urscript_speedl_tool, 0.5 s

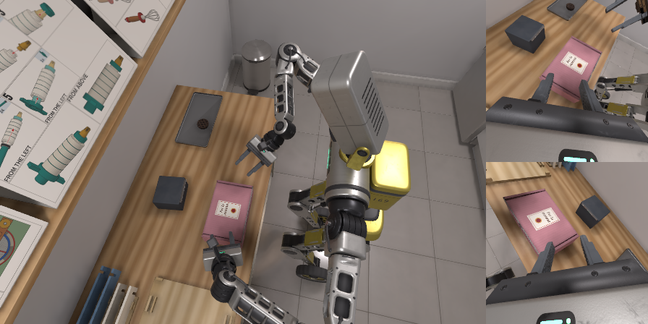R -34 929 499, -70 61 -38, -70 -45 56, 50. L -107 918 238, -14 63 76, 99 3 15, 50. Base. Camera 1917, -4 87 49, 100 4 0

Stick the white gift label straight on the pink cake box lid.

halt
